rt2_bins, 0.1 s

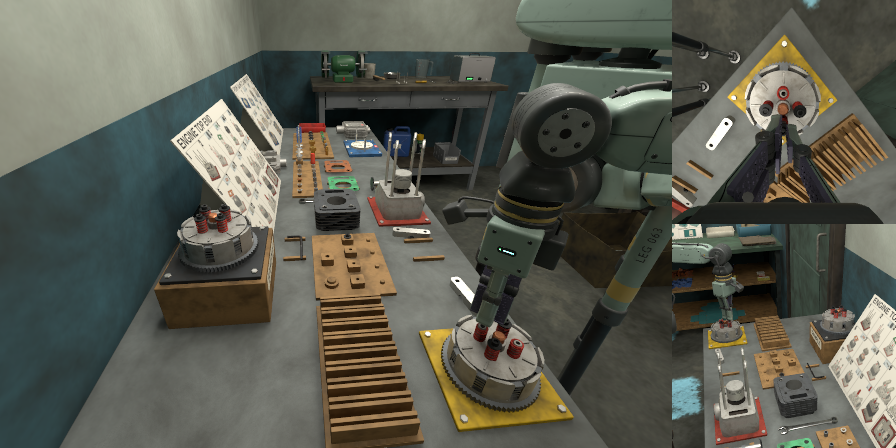R 540 22 113, 1 -1 -100, 98 18 1, 5. Base. Camera 903 116 431, -58 -64 -51, -75 67 1

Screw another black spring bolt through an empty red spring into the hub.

0 128 128 130 128 128 128 255 128 128 128
